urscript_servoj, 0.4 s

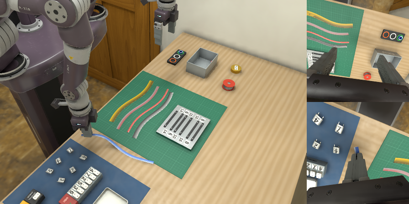R joints -18 34 47 115 2 -16 -13, 263 -124 67, 1 -1 -100, -49 87 -1, 1. L joints 30 13 21 124 0 22 -30, 310 331 242, 0 0 -100, 0 100 0, 94. Torso joints 796. Base. Camera 773 -493 842, -37 58 -72, 85 53 0
servoj([-0.3185, 0.5885, 0.8220, 2.0049, 0.0308, -0.2797, -0.2204]) # right
rq_move(252) # right
servoj([0.5173, 0.2289, 0.3701, 2.1614, -0.0006, 0.3820, -0.5168]) # left
rq_move(0) # left
set_torso([0.796])
set_base([0.000, 0.000, 0.0000])

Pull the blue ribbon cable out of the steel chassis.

servoj([-0.3884, 0.7720, 0.9064, 1.8604, 0.0006, -0.4029, -0.0200]) # right
rq_move(254) # right
servoj([0.5178, 0.2296, 0.3703, 2.1610, 0.0009, 0.3821, -0.5187]) # left
set_base([0.000, 0.000, 0.0003])
